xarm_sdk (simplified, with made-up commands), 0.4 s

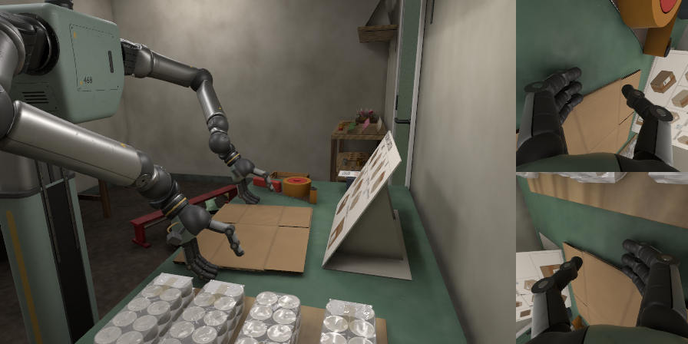R 505 -229 42, 64 -4 -77, -77 -6 -64, 59, tips 0 -40 145, 23 38 146, 0 38 146, -23 40 147. L 540 237 40, 63 -7 -77, 75 -18 63, 61, tips 0 40 145, 23 -38 147, 0 -39 147, -23 -38 146. Base. Camera 671 -892 427, -12 96 -26, 99 12 -3
right.set_servo_cartesian([504.5, -229.4, 42.2, -140.1, -4.0, -89.1])
right.set_gripper_position(401)
right.move_thumb(0.0, -39.6, 145.0)
right.move_index(23.0, 38.0, 146.3)
right.move_middle(0.0, 37.6, 146.4)
right.move_ring(-23.0, 40.3, 146.9)
left.set_servo_cartesian([539.9, 236.6, 39.5, 140.6, -3.4, 79.2])
left.set_gripper_position(411)
left.move_thumb(0.0, 40.1, 144.9)
left.move_index(23.0, -38.1, 146.6)
left.move_middle(0.0, -38.5, 146.9)
left.move_ring(-23.0, -37.6, 146.5)
base.move(0.0, 0.0, 0.0)

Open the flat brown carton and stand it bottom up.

right.set_servo_cartesian([505.6, -213.2, 57.6, -140.2, -3.2, -89.2])
right.set_gripper_position(402)
right.move_thumb(0.0, -39.1, 145.2)
right.move_index(23.0, 38.5, 146.1)
right.move_middle(0.0, 38.5, 146.1)
right.move_ring(-23.0, 40.1, 147.0)
left.set_servo_cartesian([538.2, 221.0, 38.0, 140.5, -2.6, 79.1])
left.set_gripper_position(401)
left.move_thumb(0.0, 39.7, 144.9)
left.move_index(23.0, -37.9, 146.3)
left.move_middle(0.0, -37.5, 146.9)
left.move_ring(-23.0, -43.3, 146.8)
base.move(-0.1, -0.1, 0.0)
